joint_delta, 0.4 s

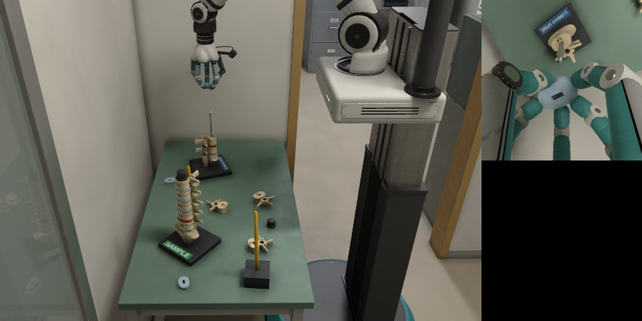R joints 29 34 104 0 42 -49, 528 -260 1101, 1 -1 -100, 93 36 0, 26, tips 0 -28 146, 27 -9 146, 10 14 146, -10 14 146, -28 -9 146. Torso joints 888. Base. Camera 396 1250 1679, 1 -86 -51, -100 -1 0

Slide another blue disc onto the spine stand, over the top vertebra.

R498506500500500504485t500509496i489503495m496491495r504491495l511502496 B500500500
